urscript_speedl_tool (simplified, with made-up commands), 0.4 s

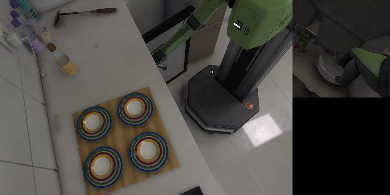R -186 1145 647, -46 84 -29, -71 -54 -45, 36, tips 15 21 124, 24 73 126, 6 73 125, -10 40 66. Base. Camera 1254, -10 90 42, 99 11 0

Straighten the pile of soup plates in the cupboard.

speedl(in_tool([0.053, 0.049, 0.040, -0.07, -0.01, 0.00]), a=5)
rq_move(157)
set_thumb([0.000, 0.000, 0.000])
set_index([0.000, 0.000, 0.000])
set_middle([0.000, 0.000, 0.000])
set_ring([0.000, 0.000, 0.000])
set_base([0.000, 0.000, 0.000])
